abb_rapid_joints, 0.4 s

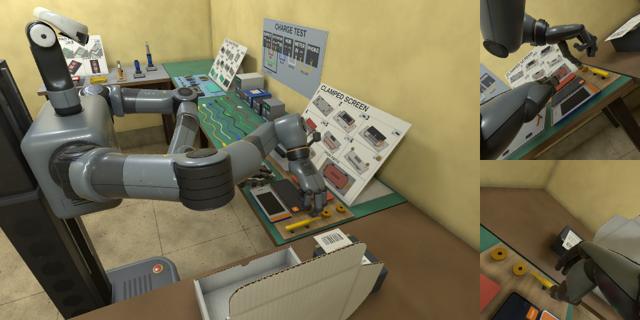R joints 90 66 -90 99 76 -105 136, 610 -313 881, -2 -1 -100, 4 -100 1, 31, tips 17 23 124, 26 71 125, 6 71 124, -13 40 67. L joints 87 15 -88 111 30 -102 114, 468 -171 854, 33 1 -94, -94 -1 -33, 28, tips 57 -103 74, 33 -143 96, 6 -153 102, -22 -144 97. Torso joints 501. Base. Camera 228 -766 1398, 30 78 -55, 93 -36 0
T_ROB_R: MoveAbsJ [90.2,65.7,-90.5,98.5,76.3,-104.8,136.0], vmax, fine, tool0;
T_ROB_R: g_MoveTo 31.2;
T_ROB_R: Set_thumb [16.7,23.3,123.5];
T_ROB_R: Set_index [25.7,70.6,124.9];
T_ROB_R: Set_middle [5.6,71.3,124.4];
T_ROB_R: Set_ring [-13.1,40.1,66.6];
T_ROB_L: MoveAbsJ [86.6,15.2,-88.0,110.9,30.0,-102.4,114.1], vmax, fine, tool0;
T_ROB_L: g_MoveTo 28.1;
T_ROB_L: Set_thumb [57.4,-102.9,73.9];
T_ROB_L: Set_index [33.3,-142.5,96.1];
T_ROB_L: Set_middle [5.6,-152.6,101.6];
T_ROB_L: Set_ring [-21.9,-144.3,97.3];
Set_torso [501.4];
Set_base [0.0,0.0,0.0];

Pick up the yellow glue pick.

T_ROB_R: MoveAbsJ [89.3,65.6,-90.7,98.8,75.6,-103.9,136.9], vmax, fine, tool0;
T_ROB_R: g_MoveTo 31.9;
T_ROB_R: Set_thumb [16.6,22.7,123.6];
T_ROB_R: Set_index [25.3,70.9,124.9];
T_ROB_R: Set_middle [5.6,71.6,124.5];
T_ROB_R: Set_ring [-13.1,40.1,66.7];
T_ROB_L: MoveAbsJ [84.2,7.4,-93.1,101.6,26.2,-98.9,116.8], vmax, fine, tool0;
T_ROB_L: g_MoveTo 28.0;
T_ROB_L: Set_thumb [57.3,-103.1,73.9];
T_ROB_L: Set_index [33.3,-142.7,95.9];
T_ROB_L: Set_middle [5.6,-152.0,102.1];
T_ROB_L: Set_ring [-22.0,-144.5,97.1];
